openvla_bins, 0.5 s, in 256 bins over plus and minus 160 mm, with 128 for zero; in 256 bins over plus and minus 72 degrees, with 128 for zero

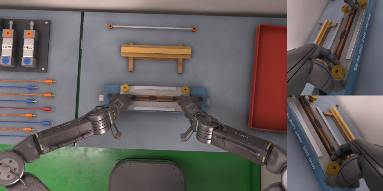R 155 51 1173, 1 12 99, -42 -90 12, 35, tips 13 16 105, 20 63 105, 5 63 106, -9 34 55, -18 33 50. L -74 42 1174, -1 12 99, -66 74 -10, 35, tips 13 -16 105, 20 -64 105, 6 -63 105, -8 -34 55, -18 -32 50. Base. Camera 1240, 0 -11 -99

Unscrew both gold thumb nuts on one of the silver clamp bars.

128 128 128 128 139 225 105 128 130 128 128 126 128 128 126 128 128 128 128 128 128 128 128 128 128 129 139 225 105 128 126 128 128 130 128 128 130 128 128 128 128 128 128 128 128 128 128
